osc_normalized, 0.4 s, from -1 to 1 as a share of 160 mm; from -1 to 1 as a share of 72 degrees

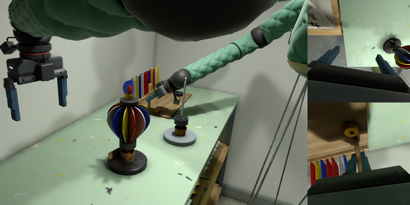R 797 -98 70, 75 15 -64, -19 98 0, 15. L 579 624 291, 0 0 -100, 0 -100 0, 110. Base. Camera 14 948 547, 55 -76 -35, -80 -60 6

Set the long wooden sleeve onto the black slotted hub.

[0.003, 0.001, 0.127, -0.002, 0.001, 0.003, 1.00, 0.000, 0.000, 0.000, 0.000, 0.000, 0.000, -1.00, 0.000, 0.000, 0.000]
